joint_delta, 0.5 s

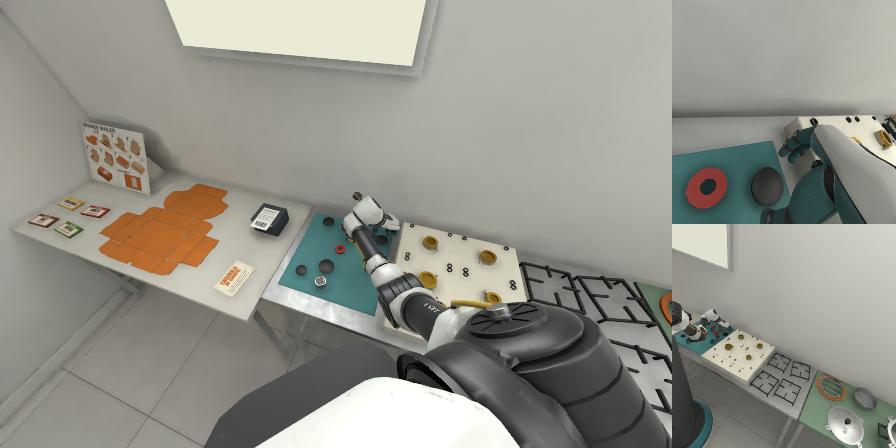R joints 26 13 57 -25 -81 88, 487 -453 52, 0 1 -100, 1 -100 -1, 64, tips 15 7 124, 24 86 126, 6 86 125, -10 40 66, -21 39 60. Torso joints 460. Base. Head -26 49. Camera 62 -38 760, 59 -28 -75, -44 -90 0

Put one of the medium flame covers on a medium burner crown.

R500493453484543528501t500500500i500501500m500501500r500500500l500500500 B500500500
